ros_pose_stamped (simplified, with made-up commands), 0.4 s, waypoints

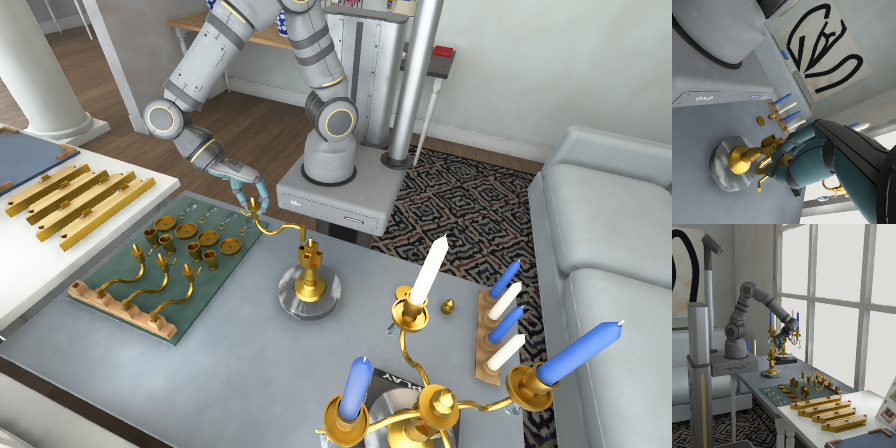R 318 -84 220, 15 23 -96, -24 95 19, 7, tips 14 30 105, 20 47 105, 5 53 106. Base. Camera 721 212 656, -69 -20 -70, -34 94 7
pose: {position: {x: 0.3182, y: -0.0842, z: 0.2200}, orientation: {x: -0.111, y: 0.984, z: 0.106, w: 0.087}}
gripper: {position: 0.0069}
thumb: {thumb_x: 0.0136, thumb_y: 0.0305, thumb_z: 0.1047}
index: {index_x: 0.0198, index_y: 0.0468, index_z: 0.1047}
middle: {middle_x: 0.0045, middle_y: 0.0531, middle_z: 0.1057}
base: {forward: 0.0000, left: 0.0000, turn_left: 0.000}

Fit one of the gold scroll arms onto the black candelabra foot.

pose: {position: {x: 0.3177, y: -0.0841, z: 0.2058}, orientation: {x: -0.107, y: 0.985, z: 0.102, w: 0.089}}
gripper: {position: 0.0000}
thumb: {thumb_x: 0.0140, thumb_y: 0.0402, thumb_z: 0.1016}
index: {index_x: 0.0191, index_y: 0.0440, index_z: 0.1038}
middle: {middle_x: 0.0046, middle_y: 0.0464, middle_z: 0.1029}
base: {forward: 0.0000, left: -0.0001, turn_left: 0.000}
